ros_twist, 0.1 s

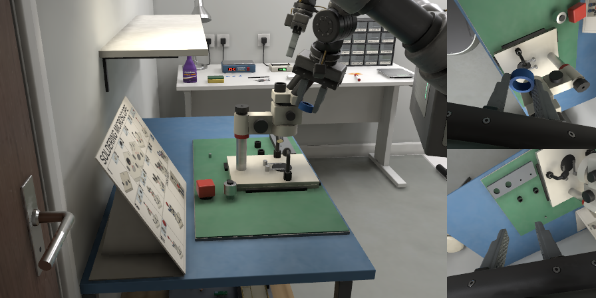R 493 -310 1103, 24 18 -95, -12 98 15, 42. L 396 65 1047, 24 -23 -94, 94 -20 29, 34. Camera 304 1162 1360, 25 -89 -37, -96 -27 -1

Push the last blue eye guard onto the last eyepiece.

right_twist: {linear: {x: 0.000, y: 0.000, z: 0.000}, angular: {x: 0.00, y: 0.00, z: 0.00}}
right_gripper: {position: 0.042}
left_twist: {linear: {x: -0.055, y: -0.178, z: 0.150}, angular: {x: 0.13, y: -0.36, z: 0.01}}
left_gripper: {position: 0.024}
